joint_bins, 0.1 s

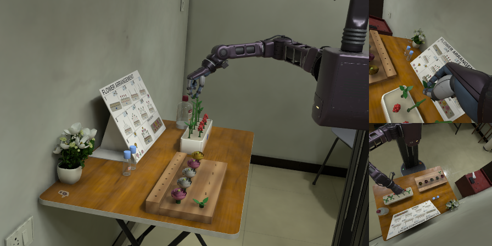R joints 100 72 -106 95 103 -42 -4, 527 -299 229, 1 16 -99, 92 40 7, 0, tips 14 32 105, 13 49 105, 6 37 59, -8 34 52, -18 33 47. Torso joints 572. Base. Camera 419 1238 616, 9 -95 -31, -99 -11 7

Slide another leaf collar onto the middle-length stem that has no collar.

128 128 128 128 128 128 128 0 128 128 128 128 128 128 128 128 128 128 128 128 128 128 128 128 128 128 128
